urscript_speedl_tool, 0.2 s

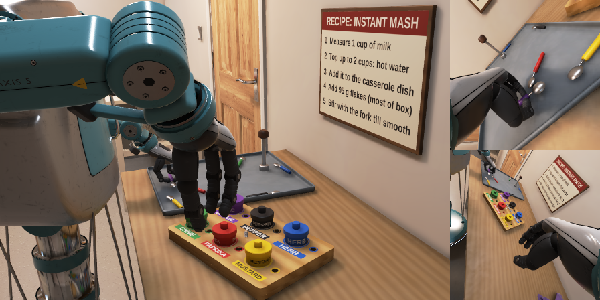R -30 228 471, 0 100 0, 48 0 88, 28, tips 15 26 125, 24 68 125, 6 69 125. L -192 519 1288, 0 100 1, -97 0 -24, 0, tips 18 -35 106, 19 -57 107, 7 -44 63. Base. Camera 530, -1 31 95, 100 5 0

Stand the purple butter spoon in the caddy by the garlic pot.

speedl(in_tool([0.000, 0.000, 0.000, 0.00, 0.00, 0.00]), a=5) # right
rq_move(182) # right
set_thumb([0.000, 0.000, 0.000]) # right
set_index([0.000, 0.000, 0.000]) # right
set_middle([0.000, 0.000, 0.000]) # right
speedl(in_tool([0.027, -0.050, -0.070, -0.03, 0.02, 1.00]), a=5) # left
rq_move(255) # left
set_thumb([0.000, 0.000, 0.000]) # left
set_index([0.000, 0.000, 0.000]) # left
set_middle([0.000, -0.005, -0.002]) # left
set_base([0.000, 0.000, 0.00])
